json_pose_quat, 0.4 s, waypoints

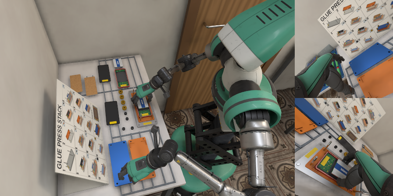R 477 -16 42, 3 -7 -100, 95 32 0, 52, tips 15 14 124, 24 81 125, 6 81 125, -10 42 56, -22 42 51. L 476 395 120, 0 -1 -100, -95 -30 0, 93, tips 16 7 124, 23 -101 125, 6 -101 125, -10 -40 66, -22 -39 60. Base. Camera 465 667 948, -1 -62 -78, -100 -6 6
{"right": {"position": [0.477, -0.016, 0.042], "rotation": [0.032, 0.584, 0.811, -0.021], "gripper": 0.052, "thumb": [0.015, 0.014, 0.124], "index": [0.024, 0.081, 0.125], "middle": [0.006, 0.081, 0.125], "ring": [-0.010, 0.042, 0.056], "little": [-0.022, 0.042, 0.051]}, "left": {"position": [0.476, 0.395, 0.120], "rotation": [0.003, 0.807, -0.590, 0.001], "gripper": 0.093, "thumb": [0.016, 0.007, 0.124], "index": [0.023, -0.101, 0.125], "middle": [0.006, -0.101, 0.125], "ring": [-0.010, -0.040, 0.066], "little": [-0.022, -0.039, 0.060]}, "base": [0.000, 0.000, 0.000]}

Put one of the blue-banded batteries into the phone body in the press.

{"right": {"gripper": 0.054, "index": [0.024, 0.083, 0.125], "middle": [0.006, 0.083, 0.125], "ring": [-0.011, 0.042, 0.057]}, "left": {"thumb": [0.016, 0.008, 0.124], "middle": [0.006, -0.102, 0.125], "ring": [-0.010, -0.040, 0.065], "little": [-0.021, -0.039, 0.060]}}
